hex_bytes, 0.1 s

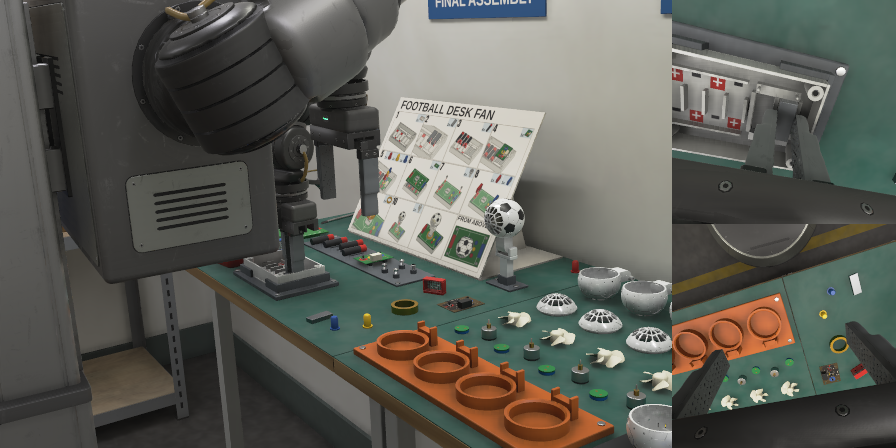R 0 250 1086, 0 100 0, -44 0 90, 110. L -98 434 1378, 0 100 0, 50 0 -87, 15. Base. Camera 469, -2 25 97, 100 6 0

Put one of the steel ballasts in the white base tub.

800800800800800800000800800800800800800E5A800800800
